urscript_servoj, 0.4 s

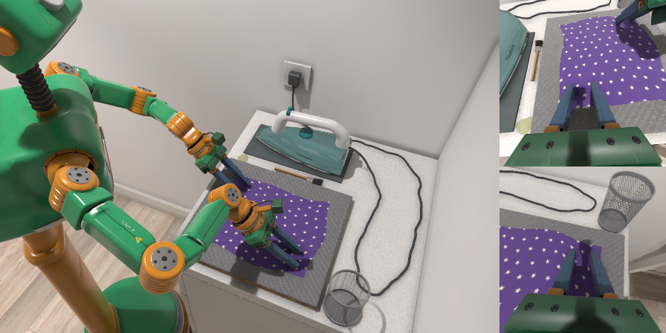R joints 60 61 -75 106 -152 80 88, 468 -335 35, 57 -42 -71, -60 -80 0, 28. L joints 51 12 -68 100 -150 65 31, 427 -99 35, 50 -52 -69, -72 -69 0, 32. Torso joints 794. Camera 199 -732 853, 25 63 -74, 93 -37 0
servoj([1.0557, 1.0634, -1.3011, 1.8579, -2.6484, 1.3879, 1.5367]) # right
rq_move(164) # right
servoj([0.8930, 0.2093, -1.1928, 1.7451, -2.6135, 1.1358, 0.5419]) # left
rq_move(152) # left
set_torso([0.794])

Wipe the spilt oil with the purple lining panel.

servoj([1.0532, 1.0480, -1.3044, 1.8401, -2.6539, 1.3834, 1.5378]) # right
rq_move(196) # right
servoj([0.8931, 0.2007, -1.1959, 1.7342, -2.6103, 1.1403, 0.5418]) # left
rq_move(188) # left
